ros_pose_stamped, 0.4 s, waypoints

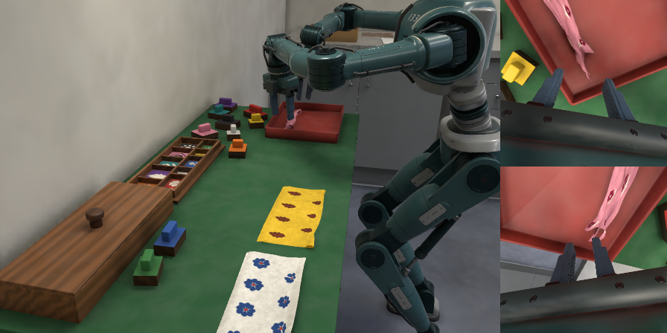R 437 -101 72, 10 -14 -99, 83 56 1, 26. L 469 108 69, -8 -9 -99, -80 60 1, 58. Base. Camera 218 1477 490, 23 -89 -40, -97 -25 0
right_pose: {position: {x: 0.4367, y: -0.1012, z: 0.0724}, orientation: {x: 0.467, y: 0.880, z: -0.035, w: 0.078}}
right_gripper: {position: 0.0258}
left_pose: {position: {x: 0.4689, y: 0.1077, z: 0.0686}, orientation: {x: 0.447, y: -0.893, z: 0.023, w: 0.057}}
left_gripper: {position: 0.0582}
base: {forward: 0.0000, left: 0.0000, turn_left: 0.000}

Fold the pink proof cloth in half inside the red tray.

right_pose: {position: {x: 0.4228, y: -0.0816, z: 0.0727}, orientation: {x: 0.357, y: 0.925, z: -0.039, w: 0.126}}
left_pose: {position: {x: 0.4724, y: 0.0983, z: 0.0695}, orientation: {x: 0.331, y: -0.939, z: 0.028, w: 0.088}}
left_gripper: {position: 0.0662}
